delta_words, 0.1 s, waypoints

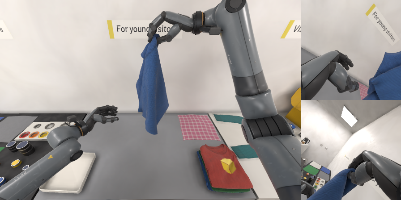R 12 74 472, -69 71 11, -69 -70 15, 0, tips 16 44 121, 24 57 124, 6 57 124, -13 52 121. L -172 393 439, 94 19 30, 30 -1 -95, 49, tips 17 -14 124, 26 -79 125, 6 -80 125, -16 -80 121. Base. Head 0 35. Camera 1467, 0 57 82, 100 0 0

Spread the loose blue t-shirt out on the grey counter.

R right 0 cw 1 open 1t505525486i498482492m500490495r500500500 L right 5 up 7 away 7 cw 7 tipright 2 open 1t500499500i500501500m500501500r500501500 B500500500 E500504
